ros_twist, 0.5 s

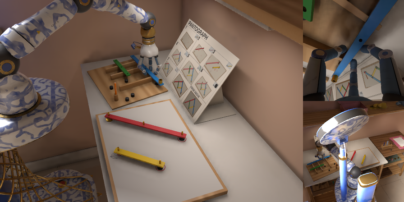R 620 216 42, 1 -6 -100, 98 18 0, 37, tips 0 -26 146, 23 14 147, -23 14 147. Base. Camera 304 -838 705, 23 76 -61, 95 -30 -2

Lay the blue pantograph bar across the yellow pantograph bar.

twist: {linear: {x: 0.000, y: 0.000, z: 0.000}, angular: {x: 0.00, y: 0.00, z: 0.00}}
gripper: {position: 0.026}
thumb: {thumb_x: 0.000, thumb_y: 0.010, thumb_z: 0.000}
index: {index_x: -0.008, index_y: -0.007, index_z: 0.000}
middle: {middle_x: 0.013, middle_y: -0.008, middle_z: 0.000}
cmd_vel: {linear: {x: 0.000, y: 0.000}, angular: {z: 0.000}}
